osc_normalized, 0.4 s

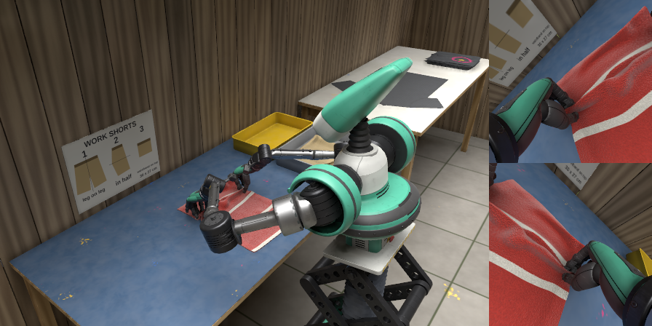R 592 -103 17, 0 1 -100, 100 7 0, 3, tips 17 34 124, 22 51 126, 5 53 124, -12 47 121, -28 49 109. L 608 125 18, 1 0 -100, -99 13 -1, 4, tips 15 -31 125, 20 -49 125, 4 -50 125, -12 -47 122, -28 -90 109. Base. Camera -410 1087 1035, 55 -67 -50, -78 -63 -3

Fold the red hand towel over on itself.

[0.000, 0.000, 0.000, 0.000, 0.000, 0.000, 1.00, 0.000, 0.000, 0.000, 0.000, 0.000, 0.000, 0.000, 0.000, 0.000, 0.000, 0.000, 0.000, 0.000, 0.000, 0.000, 0.000, 0.000, 0.000, 0.000, 0.000, 0.000, 1.00, 0.012, -0.106, -0.071, -0.010, 0.070, -0.040, 0.008, 0.040, -0.018, 0.000, 0.000, 0.000, 0.006, 0.014, 0.004, 0.000, 0.000, 0.000]
